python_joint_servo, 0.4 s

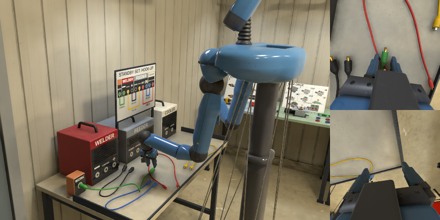R joints 42 12 103 0 -115 -42, 390 -492 981, 0 0 -100, 0 -100 0, 94. L joints 8 1 99 23 -98 -83, 456 183 897, 8 -38 -92, -98 -20 0, 34. Torso joints 785. Base. Camera -523 1405 1713, 56 -77 -29, -80 -60 3
right.servo_j([0.729, 0.210, 1.804, 0.000, -2.010, -0.729])
right.gripper.move(0.094)
left.servo_j([0.144, 0.017, 1.720, 0.404, -1.702, -1.451])
left.gripper.move(0.034)
torso.move(0.785)
base.move(0.000, 0.000, 0.000)

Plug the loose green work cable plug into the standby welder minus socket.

left.servo_j([0.141, 0.012, 1.707, 0.403, -1.677, -1.443])
left.gripper.move(0.029)
